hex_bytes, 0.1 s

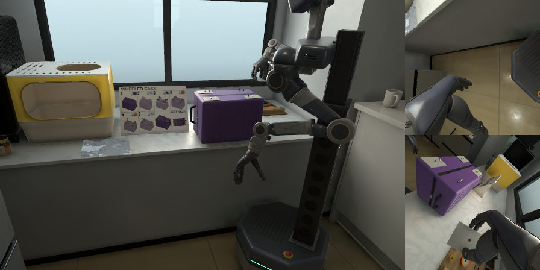R 402 416 1901, 5 100 -1, -93 4 -37, 47, tips 15 15 124, 24 77 126, 7 78 125, -10 43 56, -22 42 51. L 239 687 1051, 24 86 -45, 79 -44 -43, 96, tips 15 12 123, 21 -106 124, 4 -106 125, -13 -107 122, -28 -104 102. Base. Camera 1392, 1 41 91, 100 -3 0

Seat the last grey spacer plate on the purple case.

8768D47CA820802696A92800800800800800800800800800800800800800800800800800800800800800000800800800800800800800800800800800800800800800800800800
